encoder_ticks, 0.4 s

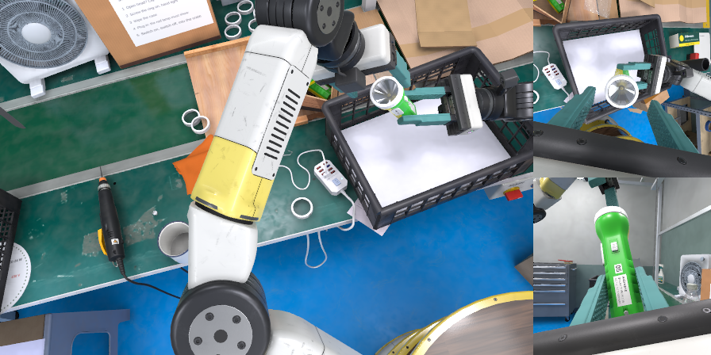R joints 27 62 31 96 73 74 15, 646 63 291, 8 97 25, 96 -14 25, 38. L joints -127 -60 -73 86 -51 87 -157, 622 138 424, 14 -48 -87, -35 -84 41, 75. Camera 234 335 976, 45 2 -89, -22 -97 -13
2359,2756,2404,3136,2884,2887,2214,38,606,1361,1212,3021,1463,3039,258,75

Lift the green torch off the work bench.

2357,2758,2404,3135,2885,2886,2214,28,607,1361,1213,3020,1463,3040,256,75
